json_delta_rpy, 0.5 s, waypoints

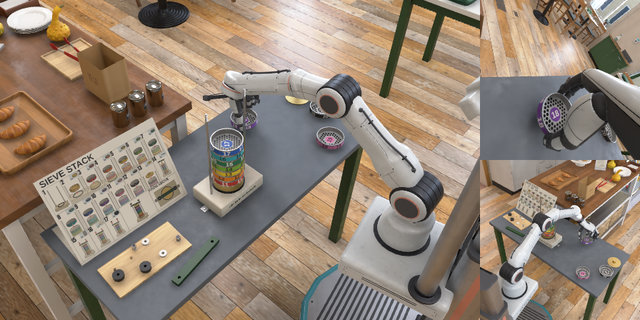R 777 -221 55, -15 -8 -99, 49 -87 0, 98, tips 21 7 177, 34 126 178, 9 127 178, -14 58 81, -31 59 73. Base. Camera 7 1006 1303, 38 -59 -72, -84 -54 0

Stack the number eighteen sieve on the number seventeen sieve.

{"arm": {"position": {"x": -2.3, "y": 36.0, "z": 104.8}, "rotation": {"roll": -0.2, "pitch": -0.2, "yaw": 11.0}, "grip": 0.61, "thumb": {"thumb_x": 0.9, "thumb_y": 13.4, "thumb_z": -0.2}, "index": {"index_x": -0.5, "index_y": -7.2, "index_z": 0.3}, "middle": {"middle_x": -0.1, "middle_y": -7.5, "middle_z": -0.6}, "ring": {"ring_x": 0.2, "ring_y": 3.3, "ring_z": -1.5}, "little": {"little_x": 0.1, "little_y": 0.9, "little_z": -0.7}}}
